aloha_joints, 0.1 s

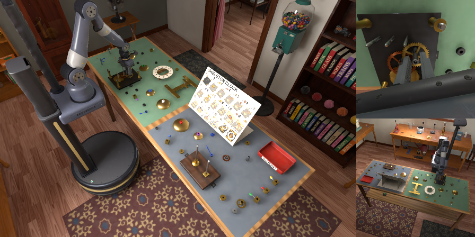R joints -11 39 106 2 36 -6, 427 90 82, -1 0 -100, 27 -96 0, 20. Torso joints 577. Base. Camera -62 -1179 1099, 38 52 -77, 80 -60 -1
[-0.189, 0.675, 1.843, 0.029, 0.631, -0.110, 0.18, 0.577, 0.000, 0.000, 0.000]

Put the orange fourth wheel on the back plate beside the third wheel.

[-0.189, 0.659, 1.840, 0.029, 0.651, -0.110, 0.24, 0.577, 0.000, 0.000, 0.000]
